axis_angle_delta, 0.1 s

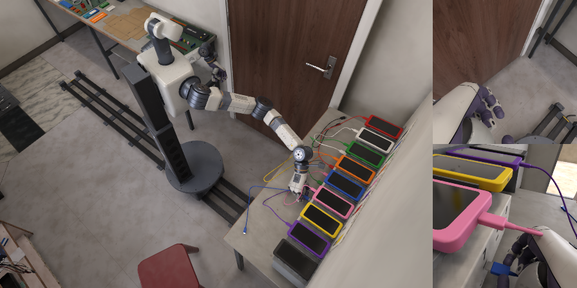R 216 -816 821, 7 -50 -86, -98 -19 3, 4, tips 17 33 106, 18 59 109, 6 44 65, -10 42 57, -22 41 52. L 365 63 841, -51 -44 -74, -86 21 46, 14, tips 17 -26 106, 17 -67 108, 7 -43 74, -10 -40 66, -21 -39 60. Base. Camera -317 -1032 2104, 26 48 -84, 79 -60 -10

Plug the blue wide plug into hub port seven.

right position: 0.1 -0.3 0.0; gripper: 0.0; thumb: 0.0 0.3 -0.1; index: 0.1 -0.5 -0.2; middle: 0.0 0.0 0.0; ring: 0.0 0.0 0.0; little: 0.0 0.0 0.0
left gripper: 1.5; thumb: 0.0 0.1 0.1; index: 0.0 0.0 0.0; middle: 0.0 0.0 0.0; ring: 0.0 0.0 0.0; little: 0.1 0.0 -0.1
